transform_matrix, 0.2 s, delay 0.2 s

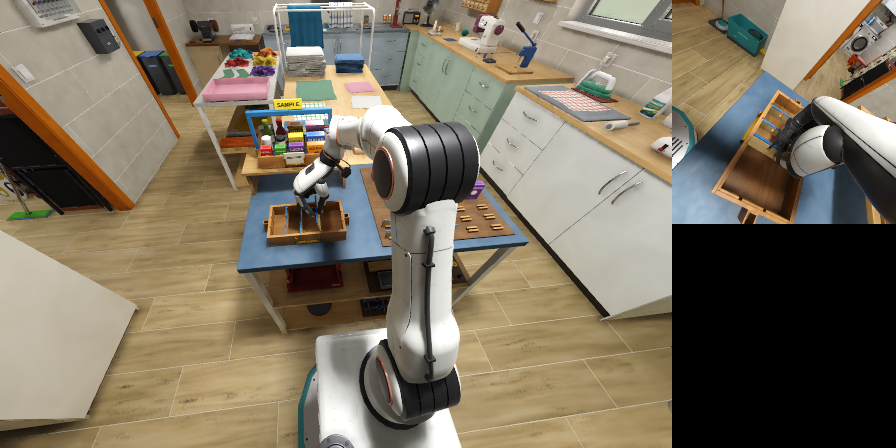R 586 155 97, -4 -14 -99, 0 99 -14, 0, tips 22 57 176, 35 76 178, 10 76 177, -14 61 79, -31 59 72. Base. Camera 19 148 686, 64 -7 -76, -11 -99 0
matrix: -0.999 0.003 -0.045 0.586 0.009 0.991 -0.136 0.155 0.044 -0.136 -0.990 0.097; gripper: 0.000; thumb: 0.022 0.057 0.176; index: 0.035 0.076 0.178; middle: 0.010 0.076 0.177; ring: -0.014 0.061 0.079; little: -0.031 0.059 0.072
base: 0.000 0.000 0.000

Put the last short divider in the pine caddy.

matrix: -1.000 0.006 -0.023 0.586 0.008 0.991 -0.131 0.156 0.022 -0.131 -0.991 0.094; thumb: 0.027 0.095 0.158; index: 0.030 0.058 0.170; middle: 0.007 0.057 0.166; ring: -0.015 0.061 0.079; little: -0.030 0.059 0.073
